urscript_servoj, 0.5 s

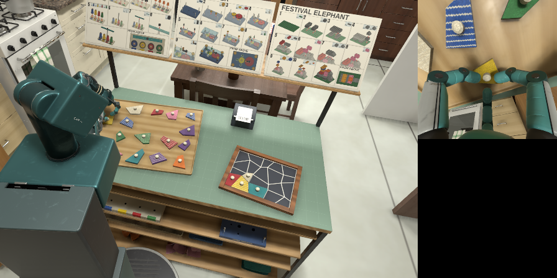R joints -23 69 33 -40 -95 -105, 663 168 38, -1 -1 -100, -52 85 0, 29, tips 0 -22 136, 19 11 137, -20 11 137. Torso joints 519. Base. Camera -359 -287 965, 70 -5 -71, 1 -100 8
servoj([-0.3966, 1.2104, 0.5809, -0.6930, -1.6531, -1.8346])
rq_move(206)
set_thumb([0.000, -0.022, 0.136])
set_index([0.019, 0.011, 0.137])
set_middle([-0.020, 0.011, 0.137])
set_torso([0.519])
set_base([0.000, 0.000, 0.0000])

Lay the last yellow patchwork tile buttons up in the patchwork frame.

servoj([-0.3963, 1.2059, 0.5683, -0.6834, -1.6214, -1.8294])
rq_move(205)
set_thumb([0.000, -0.022, 0.135])
set_middle([-0.020, 0.012, 0.137])
set_base([0.000, 0.000, -0.0003])
